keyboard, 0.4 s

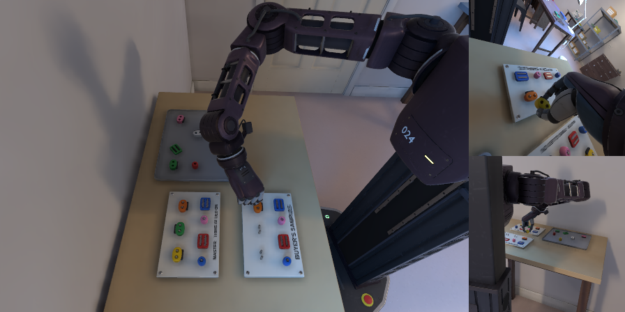R 63 561 304, 0 100 0, 65 0 -76, 10, tips 12 24 104, 14 55 105, 5 38 53, -8 35 47, -18 34 43. Base. Camera 622, 4 79 61, 100 -5 0

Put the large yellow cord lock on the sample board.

> d17 f3 s62 q25 x10 thumb 2 0 0 middle 0 0 -1 little 0 1 -1
